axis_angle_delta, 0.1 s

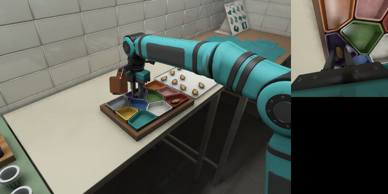R 770 10 40, 0 0 -100, -96 -27 0, 28. Camera 146 433 539, 66 -50 -57, -60 -80 0

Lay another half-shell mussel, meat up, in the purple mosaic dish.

position: 0.0 0.0 -1.0; gripper: 2.5
